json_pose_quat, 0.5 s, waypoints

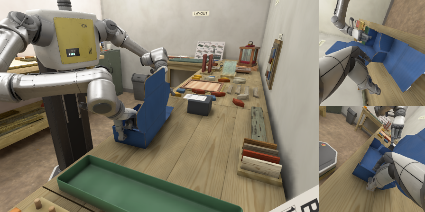R 606 -174 40, -1 9 -100, -16 98 9, 0, tips 18 39 123, 19 61 122, 7 50 65, -11 46 60. L 602 116 113, 58 3 -82, -8 100 -1, 63, tips 10 4 134, 16 -103 136, 7 -47 80, -11 -44 71. Base. Camera 1046 -610 407, -52 77 -37, 83 56 0
{"right": {"position": [0.606, -0.174, 0.040], "rotation": [0.002, 0.078, -0.996, -0.043], "gripper": 0.000, "thumb": [0.018, 0.039, 0.123], "index": [0.019, 0.061, 0.122], "middle": [0.007, 0.050, 0.065], "ring": [-0.011, 0.046, 0.060]}, "left": {"position": [0.602, 0.116, 0.113], "rotation": [0.302, -0.038, 0.952, 0.005], "gripper": 0.063, "thumb": [0.010, 0.004, 0.134], "index": [0.016, -0.103, 0.136], "middle": [0.007, -0.047, 0.080], "ring": [-0.011, -0.044, 0.071]}, "base": [0.000, 0.000, 0.000]}

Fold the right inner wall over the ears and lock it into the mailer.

{"right": {"position": [0.604, -0.165, 0.079], "rotation": [0.005, 0.074, -0.996, -0.047], "gripper": 0.008, "thumb": [0.016, 0.033, 0.123], "index": [0.018, 0.066, 0.123], "middle": [0.007, 0.049, 0.068], "ring": [-0.011, 0.046, 0.061]}, "left": {"position": [0.565, 0.123, 0.112], "rotation": [0.200, -0.102, 0.974, -0.026], "gripper": 0.036, "thumb": [0.013, -0.015, 0.125], "index": [0.017, -0.083, 0.125], "middle": [0.006, -0.047, 0.080], "ring": [-0.011, -0.044, 0.070]}}
